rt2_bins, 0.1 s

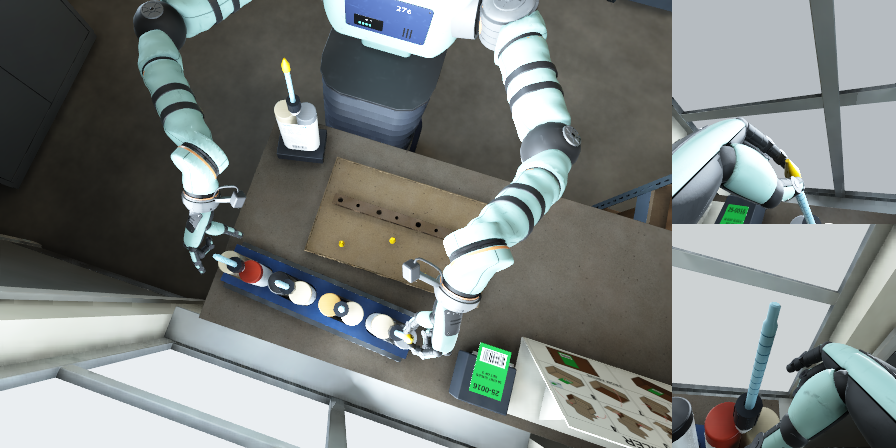R 692 -164 287, 21 42 -88, 89 -45 0, 61, tips 13 -11 103, 13 89 104, 5 36 63. L 729 219 391, 28 -40 -88, -84 -54 -2, 3, tips 13 -29 104, 13 -52 105, 6 -38 52. Base. Camera 721 90 1061, -20 -7 -98, -31 95 0

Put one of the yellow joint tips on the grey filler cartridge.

0 128 128 128 128 128 128 63 128 128 128 128 128 128 128 128 128 128 128 128 128 128 128 255 128 128 128 128 128 128 128 128 128 128 128 128
